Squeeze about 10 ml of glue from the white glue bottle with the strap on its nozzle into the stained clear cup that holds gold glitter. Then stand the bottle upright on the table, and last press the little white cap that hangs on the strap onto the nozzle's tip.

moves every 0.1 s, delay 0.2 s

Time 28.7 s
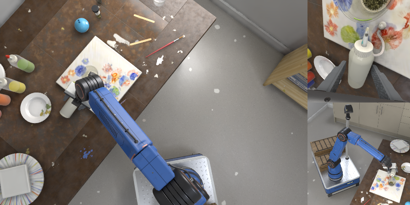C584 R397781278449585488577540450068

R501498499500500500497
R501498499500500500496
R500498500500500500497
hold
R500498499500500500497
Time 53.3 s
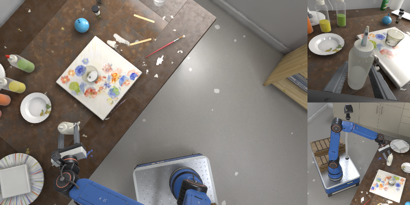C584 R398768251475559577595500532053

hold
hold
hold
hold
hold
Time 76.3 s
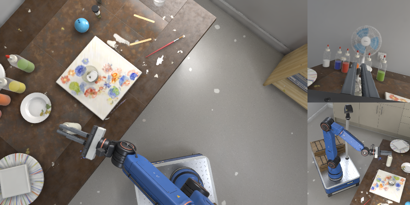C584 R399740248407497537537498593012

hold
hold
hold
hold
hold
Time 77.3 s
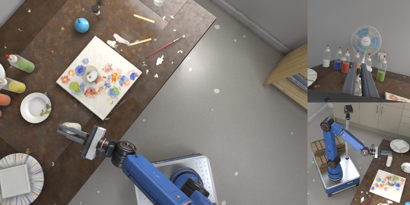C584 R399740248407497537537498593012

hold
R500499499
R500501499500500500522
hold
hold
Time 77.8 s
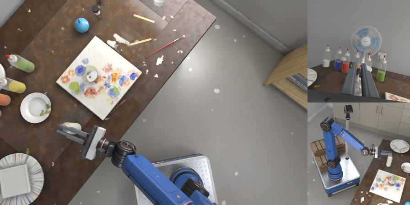C584 R399740248407497537537498593012

hold
hold
hold
R501498499
R504497498
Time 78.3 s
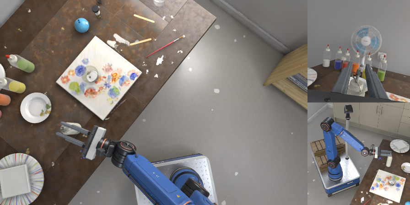C584 R399741248407497537537498593034

R508494496
R515489493
R521485491
R525483489
R524484490
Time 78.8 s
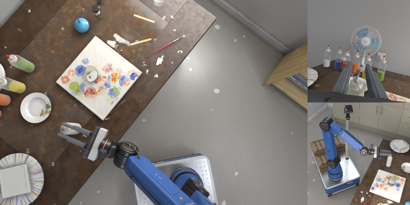C584 R402739247407497537537498593034

R519487492
R512492495
R505496497
hold
hold
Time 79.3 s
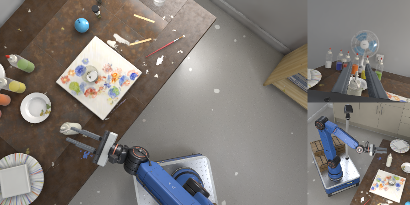C584 R413732243407497537537498593034

hold
hold
hold
hold
hold
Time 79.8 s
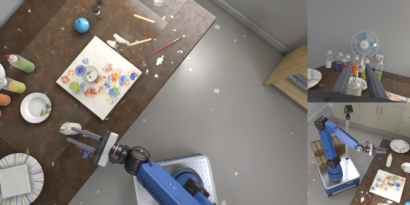C584 R413732243407497537537498593034

hold
hold
hold
hold
hold
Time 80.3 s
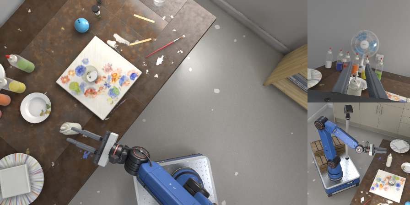C584 R413732243407497537537498593034

hold
hold
hold
hold
hold
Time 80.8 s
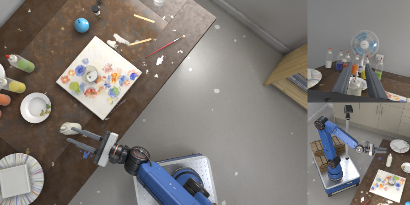C584 R413732243407497537537498593034

hold
hold
hold
hold
hold
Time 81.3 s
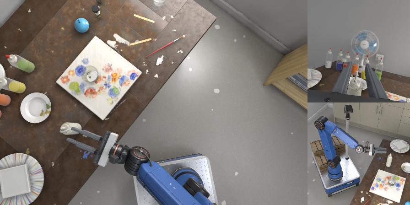C584 R413732243407497537537498593034

hold
hold
hold
hold
hold
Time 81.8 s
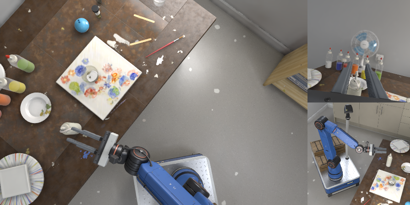C584 R413732243407497537537498593034

hold
hold
hold
hold
hold
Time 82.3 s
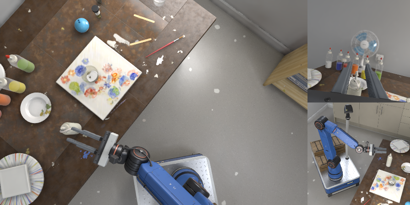C584 R413732243407497537537498593034

done
